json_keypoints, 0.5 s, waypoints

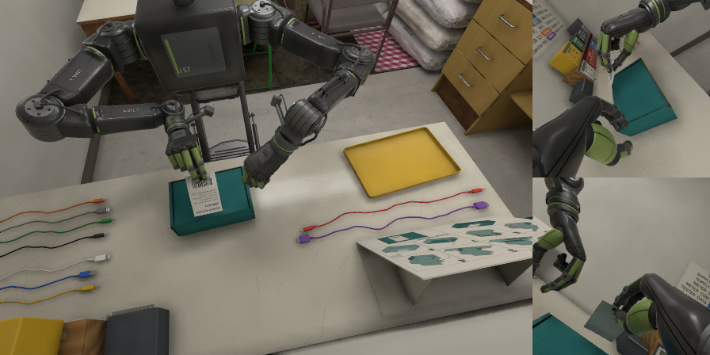R 480 -29 179, 79 17 -59, 58 13 81, 0, tips 15 42 123, 24 52 124, 4 52 125, -10 43 56, -22 42 51. L 492 127 139, 0 -1 -100, -23 97 -1, 23, tips 15 -28 124, 23 -66 126, 6 -66 125, -10 -41 66, -21 -39 60. Base. Camera 870 105 755, -52 5 -85, 17 98 -5
{"right": {"points": [385.3, -49.1, 249.7, 474.0, -29.9, 170.5, 485.6, -27.2, 186.6], "thumb": [14.9, 41.9, 123.5], "index": [24.3, 52.1, 124.4], "middle": [4.0, 51.5, 125.0], "ring": [-10.0, 43.0, 55.7], "little": [-21.8, 41.6, 50.8]}, "left": {"points": [492.3, 128.2, 259.4, 487.2, 148.5, 139.3, 497.0, 106.4, 139.5], "thumb": [15.2, -28.0, 124.1], "index": [23.4, -66.2, 125.6], "middle": [6.4, -66.1, 125.5], "ring": [-9.9, -40.6, 65.8], "little": [-21.5, -39.5, 59.5]}, "base": [0.0, 0.0, 0.000]}

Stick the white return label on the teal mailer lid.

{"right": {"points": [359.6, -51.0, 207.1, 448.2, -32.4, 127.6, 459.8, -29.8, 143.7], "thumb": [16.0, 61.3, 115.3], "index": [21.2, 42.7, 120.5], "middle": [4.9, 40.7, 119.0], "ring": [-10.1, 43.2, 55.5], "little": [-21.2, 40.8, 51.4]}, "left": {"points": [521.4, 52.1, 239.7, 516.5, 72.6, 119.6, 526.4, 30.7, 119.8], "thumb": [15.1, -28.2, 124.5], "index": [23.4, -65.6, 125.9], "middle": [6.4, -65.4, 125.4], "little": [-21.0, -39.2, 58.8]}, "base": [0.5, 0.0, 0.000]}
